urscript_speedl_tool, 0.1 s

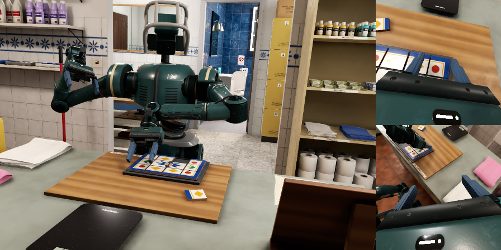R -414 163 1255, 39 62 -68, -69 -29 -66, 110. L -141 353 974, -13 60 -79, -97 8 22, 66. Base. Camera 413, 1 23 97, 100 -5 0

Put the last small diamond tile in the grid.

speedl(in_tool([0.000, 0.000, 0.000, 0.00, 0.00, 0.00]), a=5) # right
rq_move(0) # right
speedl(in_tool([0.069, -0.204, 0.091, 0.22, 0.01, -0.32]), a=5) # left
rq_move(102) # left
set_base([0.000, 0.000, 0.00])
